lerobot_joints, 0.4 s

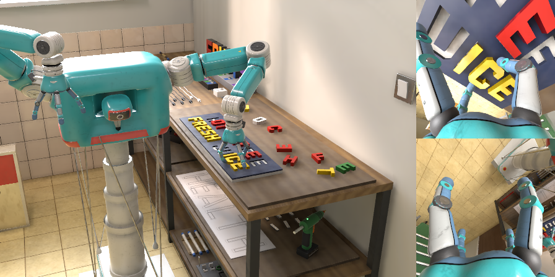R joints 141 70 -111 113 -47 83 147, 359 -217 323, 0 0 -100, 0 100 0, 126, tips 0 -73 123, 72 0 123, 0 72 123, -72 0 123. L joints 73 94 -90 130 -94 66 141, 329 387 42, 0 1 -100, 1 100 1, 57, tips 0 34 123, 99 0 106, 0 -36 123, -99 0 106. Torso joints 439. Base. Camera 1844 -268 844, -86 31 -40, 35 94 -2
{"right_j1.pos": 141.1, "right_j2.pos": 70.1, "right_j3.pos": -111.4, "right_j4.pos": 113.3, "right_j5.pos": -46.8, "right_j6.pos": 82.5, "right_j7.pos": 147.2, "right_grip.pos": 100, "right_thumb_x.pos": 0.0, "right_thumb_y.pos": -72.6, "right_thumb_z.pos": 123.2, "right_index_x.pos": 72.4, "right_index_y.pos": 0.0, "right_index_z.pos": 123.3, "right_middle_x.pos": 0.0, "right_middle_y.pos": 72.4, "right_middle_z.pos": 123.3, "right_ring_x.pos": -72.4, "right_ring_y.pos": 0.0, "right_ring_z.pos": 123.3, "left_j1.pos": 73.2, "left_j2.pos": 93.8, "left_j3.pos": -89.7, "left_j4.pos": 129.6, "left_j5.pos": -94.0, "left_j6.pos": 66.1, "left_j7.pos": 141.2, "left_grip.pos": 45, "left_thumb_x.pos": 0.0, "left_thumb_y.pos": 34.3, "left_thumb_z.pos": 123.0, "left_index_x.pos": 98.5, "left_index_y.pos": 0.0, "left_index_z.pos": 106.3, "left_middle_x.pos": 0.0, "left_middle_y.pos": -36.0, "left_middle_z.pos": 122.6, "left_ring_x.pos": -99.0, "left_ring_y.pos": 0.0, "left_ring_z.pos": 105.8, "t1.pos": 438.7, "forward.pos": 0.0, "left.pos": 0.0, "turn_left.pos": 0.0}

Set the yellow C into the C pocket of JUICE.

{"right_j1.pos": 141.1, "right_j2.pos": 70.1, "right_j3.pos": -111.4, "right_j4.pos": 113.3, "right_j5.pos": -46.8, "right_j6.pos": 82.5, "right_j7.pos": 147.2, "right_grip.pos": 100, "right_thumb_x.pos": 0.0, "right_thumb_y.pos": -72.5, "right_thumb_z.pos": 123.2, "right_index_x.pos": 72.3, "right_index_y.pos": 0.0, "right_index_z.pos": 123.3, "right_middle_x.pos": 0.0, "right_middle_y.pos": 72.3, "right_middle_z.pos": 123.3, "right_ring_x.pos": -72.3, "right_ring_y.pos": 0.0, "right_ring_z.pos": 123.3, "left_j1.pos": 73.4, "left_j2.pos": 93.9, "left_j3.pos": -89.4, "left_j4.pos": 129.6, "left_j5.pos": -93.7, "left_j6.pos": 66.5, "left_j7.pos": 141.1, "left_grip.pos": 53, "left_thumb_x.pos": 0.0, "left_thumb_y.pos": 41.6, "left_thumb_z.pos": 123.9, "left_index_x.pos": 98.6, "left_index_y.pos": 0.0, "left_index_z.pos": 106.2, "left_middle_x.pos": 0.0, "left_middle_y.pos": -39.8, "left_middle_z.pos": 123.3, "left_ring_x.pos": -99.8, "left_ring_y.pos": 0.0, "left_ring_z.pos": 106.1, "t1.pos": 438.7, "forward.pos": 0.2, "left.pos": 0.0, "turn_left.pos": 0.0}
